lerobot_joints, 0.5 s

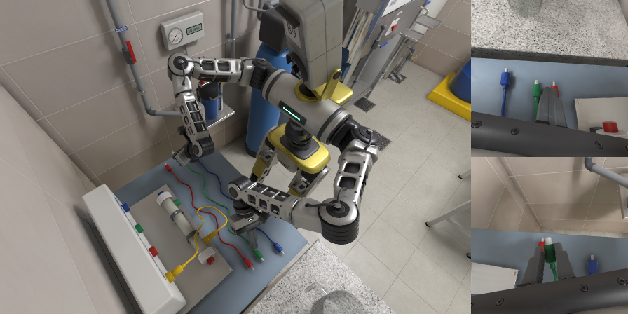R joints 104 32 -126 111 -112 98 153, 437 -269 104, 23 -66 -72, -95 -30 -2, 19. L joints 100 23 -118 104 -106 101 159, 442 198 104, 20 62 -76, 97 -23 7, 0. Torso joints 453. Base. Camera 653 303 911, -40 -42 -82, -76 65 4
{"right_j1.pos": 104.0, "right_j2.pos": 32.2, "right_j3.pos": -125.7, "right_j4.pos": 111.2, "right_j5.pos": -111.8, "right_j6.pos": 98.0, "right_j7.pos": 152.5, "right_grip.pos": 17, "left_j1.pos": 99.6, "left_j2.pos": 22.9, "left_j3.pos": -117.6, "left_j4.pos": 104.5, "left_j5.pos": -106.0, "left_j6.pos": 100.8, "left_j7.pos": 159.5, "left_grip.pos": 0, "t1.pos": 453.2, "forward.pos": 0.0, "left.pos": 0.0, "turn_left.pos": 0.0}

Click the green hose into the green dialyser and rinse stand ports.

{"right_j1.pos": 104.3, "right_j2.pos": 29.9, "right_j3.pos": -124.0, "right_j4.pos": 111.6, "right_j5.pos": -109.6, "right_j6.pos": 100.0, "right_j7.pos": 153.4, "right_grip.pos": 0, "left_j1.pos": 98.5, "left_j2.pos": 22.1, "left_j3.pos": -117.7, "left_j4.pos": 101.8, "left_j5.pos": -103.7, "left_j6.pos": 102.7, "left_j7.pos": 160.8, "left_grip.pos": 14, "t1.pos": 453.2, "forward.pos": -0.1, "left.pos": 0.0, "turn_left.pos": 0.0}
